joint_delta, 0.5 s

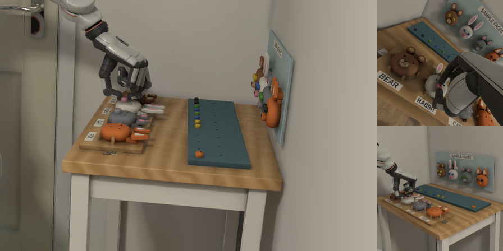R joints -4 -13 134 -43 35 42, 522 -9 34, 0 -2 -100, 93 -37 0, 2, tips 24 49 155, 26 82 157, 9 62 91, -14 59 82, -31 58 74. Torso joints 318. Base. Camera -7 -1598 460, 40 87 -28, 92 -39 8

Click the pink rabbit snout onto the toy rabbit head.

R495519511464485564498t505530482i505472482m500501498r500501498l500501499
